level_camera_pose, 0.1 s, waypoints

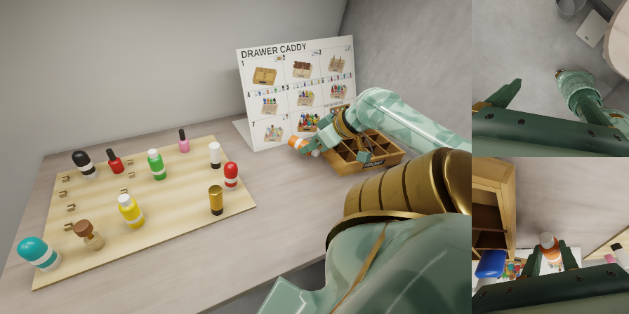R 208 403 491, -40 83 39, -71 -1 -70, 34. L -398 288 -173, -1 100 0, 75 1 66, 110. Base. Head -52 42. Camera 1285, 0 67 74, 100 0 0
R552601373460583539429499430034 L401572207499600500575501566110 B500500500 E500500

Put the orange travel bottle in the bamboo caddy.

R553585373456583534415473454024 L400572207 E503500
